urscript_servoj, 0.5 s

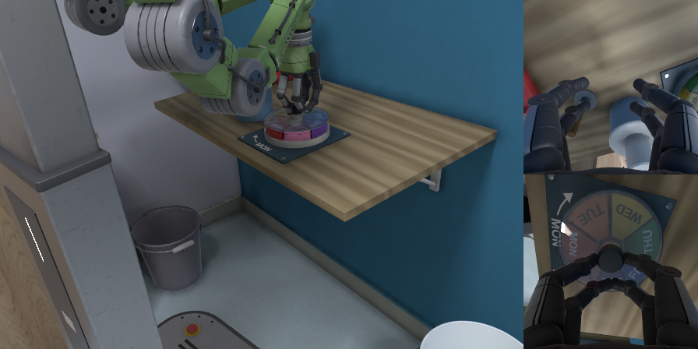R joints -17 -15 51 80 112 157 126, 440 -86 77, 0 0 -100, 100 6 0, 27, tips 18 -21 146, 18 22 146, -18 5 141, -18 -4 140. L joints -10 17 58 25 137 124 -158, 600 103 100, 0 0 -100, -57 -82 0, 57, tips 19 37 146, 18 -37 147, -18 -37 147, -18 36 147. Torso joints 739. Base. Camera -315 -739 463, 59 64 -49, 69 -71 -9
servoj([-0.3012, -0.2567, 0.8839, 1.4001, 1.9561, 2.7417, 2.2005]) # right
rq_move(201) # right
set_thumb([0.018, -0.021, 0.146]) # right
set_index([0.018, 0.022, 0.146]) # right
set_middle([-0.018, 0.005, 0.141]) # right
set_ring([-0.018, -0.004, 0.140]) # right
servoj([-0.1785, 0.2922, 1.0187, 0.4316, 2.3860, 2.1687, -2.7505]) # left
rq_move(139) # left
set_thumb([0.019, 0.037, 0.146]) # left
set_index([0.018, -0.037, 0.147]) # left
set_middle([-0.018, -0.037, 0.147]) # left
set_ring([-0.018, 0.036, 0.147]) # left
set_torso([0.739])
set_base([0.000, 0.000, 0.0000])

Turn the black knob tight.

servoj([-0.3004, -0.2558, 0.8902, 1.3898, 1.9614, 2.7364, 2.1683]) # right
rq_move(190) # right
set_thumb([0.018, -0.024, 0.146]) # right
set_index([0.018, 0.025, 0.146]) # right
set_middle([-0.018, 0.007, 0.141]) # right
set_ring([-0.018, -0.007, 0.141]) # right
rq_move(140) # left
set_thumb([0.019, 0.036, 0.146]) # left
set_base([0.000, 0.000, 0.0003])
